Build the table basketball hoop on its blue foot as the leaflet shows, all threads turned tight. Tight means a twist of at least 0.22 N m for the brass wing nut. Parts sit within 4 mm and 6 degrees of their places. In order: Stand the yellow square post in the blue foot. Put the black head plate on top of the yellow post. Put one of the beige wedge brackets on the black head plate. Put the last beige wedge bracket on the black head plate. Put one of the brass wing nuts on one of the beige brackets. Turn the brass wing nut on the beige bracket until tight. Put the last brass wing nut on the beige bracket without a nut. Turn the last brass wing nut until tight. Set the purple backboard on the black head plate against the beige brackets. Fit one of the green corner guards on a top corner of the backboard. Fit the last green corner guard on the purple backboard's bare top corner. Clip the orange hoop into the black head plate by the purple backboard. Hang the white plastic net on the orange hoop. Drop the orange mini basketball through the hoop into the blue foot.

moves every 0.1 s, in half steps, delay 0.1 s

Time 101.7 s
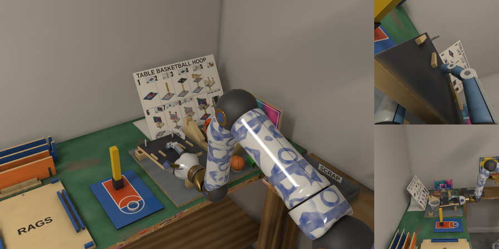C532 R482675492445506583570449550007t500490644i514508646m492502642e526594416

R411440496504500500500t501511493i476478478m514509495
R412440497506500501500
R411440499506502501500
R411440496504502500500
R411442496504500500500t501511494i475478478m513509496
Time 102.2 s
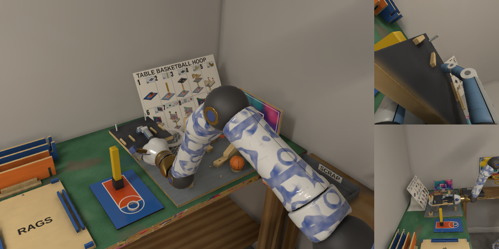C532 R457659491446503584571447547007t500490643i515508646m492502642e519588407

R411446499506500501500t501511494
R414468498506500501500t501511494i475478477
R419494496506502501500t501511494m512509497
R448520497506502501500t502511494
R479536498t502511494i474478477
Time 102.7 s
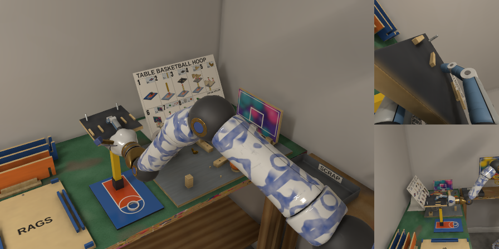C532 R436654491447498585571445543007t500490643i515507646m492503642e511595403

R497528501t502511494m511509497
R502510501t502511494
Rt502511494
Rt502511494
Rt502511494
Rt502511494
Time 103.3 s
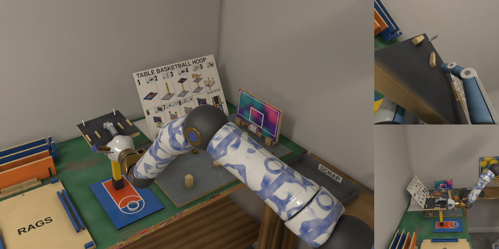C532 R436658491447497585571445543008t500490643i515507646m492503642e510598404

R502500501500498504500t502511494
R502504501497498510500t502511494i474479477
R502508501496498509500t502511494
R501510498496498507500t502510494
R501510498497498505500t502510494
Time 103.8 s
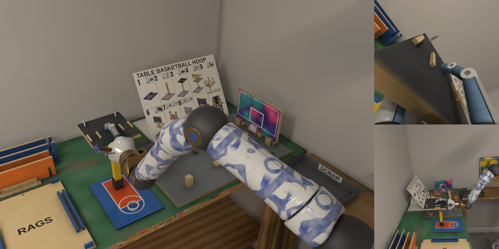C532 R436659491446496584574450545008t500490643i515508646m492503642e511600405

R500510500t502510494
R500508500t502510494
R501508498t502510495
R501510498t502510495
R500510500t502510494
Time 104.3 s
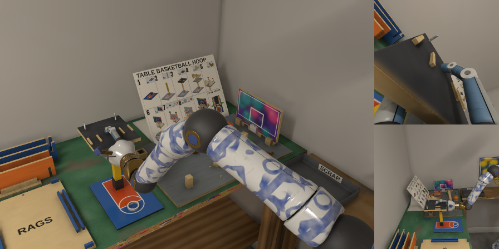C532 R436662491445496584574451546008t500490643i515507646m492503642e510602406

R502510501t502511494
R502510501t502511494
R500510500t502510494
R500508500t502510494
R501508498t502510494i473479476
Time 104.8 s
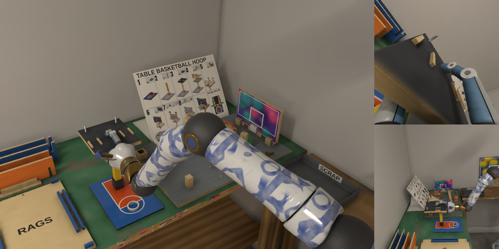C532 R436665491445496584574451546008t500490643i515507646m492503642e510605407

R503510499t502510495
R500510500t502510495
R500510500t502510495
R500508500t502511494
R501508498t502511494
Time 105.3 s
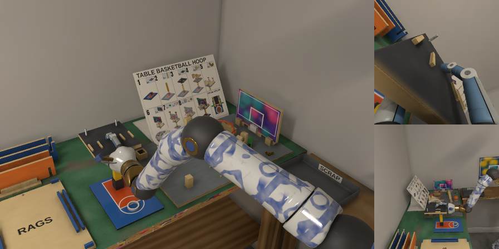C532 R436668491445496584574451546008t500490643i515507646m492503642e509607407

R503506499t502510494
Rt502510494
Rt502510494
R500498500t502510495
Rt502510495
Rt502510495
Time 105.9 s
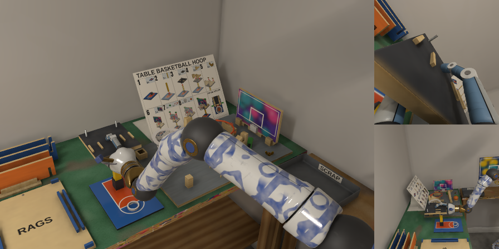C532 R436669491445496584574452546007t500490643i515508646m492503642e509607407

Rt502510494
Rt502510494
Rt502510494
Rt502509495i473482478m509507498
R500500500t501505498i486489491m505504499
Rt500499500i500499500m501500500
Ri501500500m499501500
Rt500498500i501500500m498501500
Rt500498500i501500499m498502500
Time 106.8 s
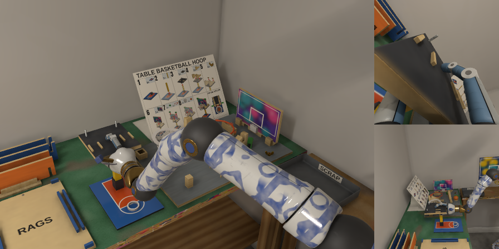C532 R436669491445496584574451546011t500488644i517509647m491503642e509608407

Rt500497500i502501499m497502500
Rt500488501i508505499m488508502
Rt500478502i512508500m483512503
Rt500480502i510507501m485511503
Rt500490501m490507502
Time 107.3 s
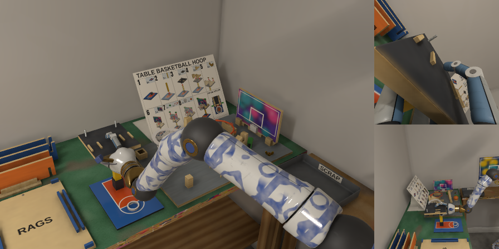C532 R436669491445496584574451546040t500471645i526514646m478512645e509607407

hold
Rt500501501
R512500486
R526502461
R541502435
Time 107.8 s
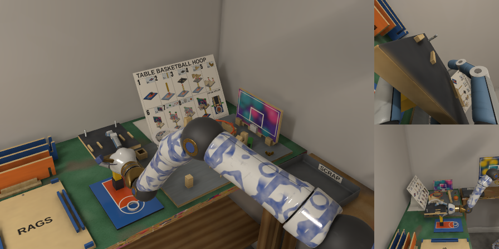C532 R438669489445496584574451546051t500466647i529517647m471516646e509605406

R555502416m499501501
R569502411499500497500t500495500i504503500m495503501
R582502420497502487500
R599502444492502471500i504502500m496502500
R613502474487504454500
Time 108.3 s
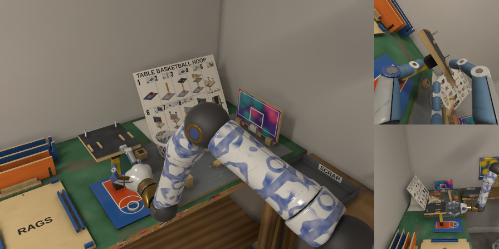C532 R456670468445502584571447547060t500462647i532519647m467519647e513590401

R623502494485504444500
R626502498486504437500
R624502497486504433500
R623504496484504429500
R624504497479502429500
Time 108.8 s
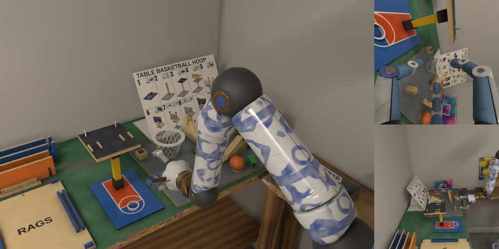C532 R489672466459539583536424554062t500461647i534519647m466519647e527568393

R624502497476500432500
R623502499472494435500
R623504499468488442500
R625504500465486449500
R627504500460482454500
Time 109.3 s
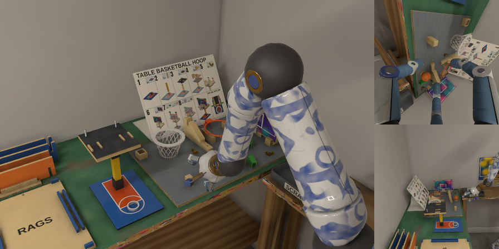C532 R522675464486572568488431571062t500461647i534519647m466519647e540557385

R625504500456478458500
R627504500455476464500
R629506501454474471500
R629506501454472480500
R626506502453470490500
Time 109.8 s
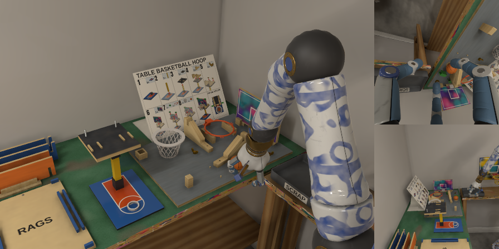C532 R556677463502594534453471583062t500461647i534519647m466519647e560555393

R620504501456468503500
R603504500463472506500
R580504500472478502500
R549502500484488496500
R520500501493496496500
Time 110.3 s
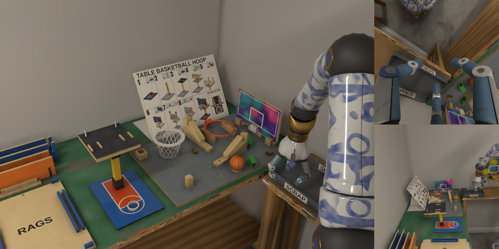C532 R582678463498600501433498574062t500461647i534519647m466519647e577560403

R504500500
hold
hold
B502500500
B506499500
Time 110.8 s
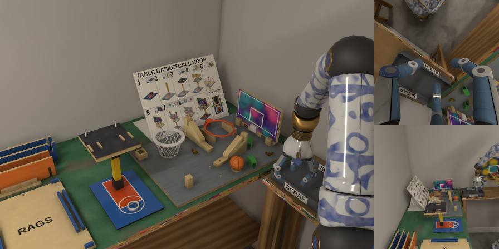C532 R584678463499600500433500574062t500461647i534519647m466519647e577561404

B511499500
B517499500
B523498500
B528497500
B532497500
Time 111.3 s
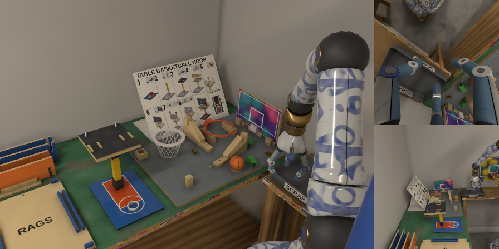C532 R579678472499600500433500574062t500461647i534519647m466519647e573561413

B536497499
B540497499
B542496500
B544496500
B546496500
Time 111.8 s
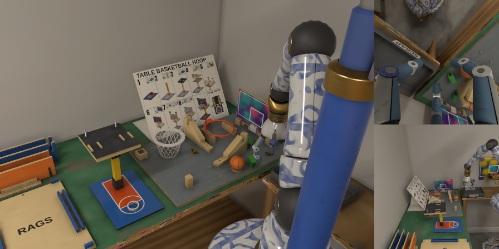C532 R569678491499600500433500574062t500461647i534519647m466519647e563561432

B547496499
B546496499
B545496500
B544496500
B542496500
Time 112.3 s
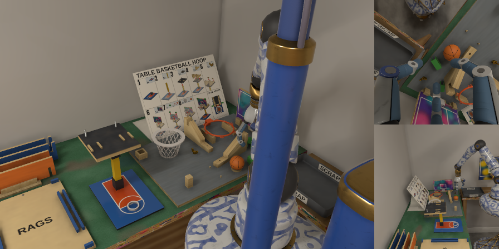C532 R558678513499600500433500574062t500461647i534519647m466519647e552561454

B538497499
B535497500
B531497500
B526497500
B520498499
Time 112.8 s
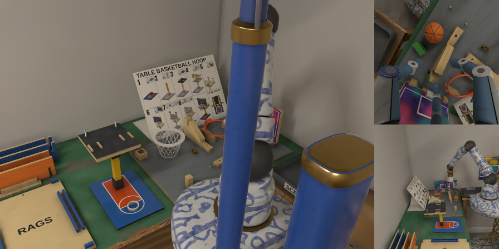C532 R551679530499600500433500574062t500461647i534519647m466519647e544561471

B515499500
B510500500
hold
hold
hold
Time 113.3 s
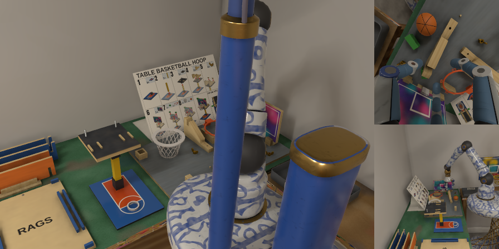C532 R549678534499600500433500574062t500461647i534519647m466519647e542561475

R498518499
R496538498
R497558496501498498500
R497568496
R497568496
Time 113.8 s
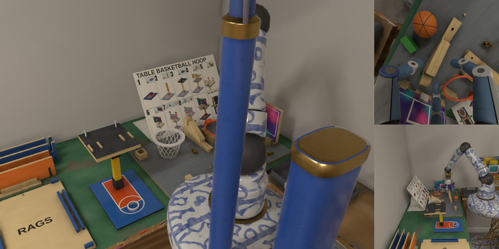C532 R548690533500600500432500574062t500461647i534519647m466519647e542566481

R499560497
R501546498
R500530500
R500516500
hold
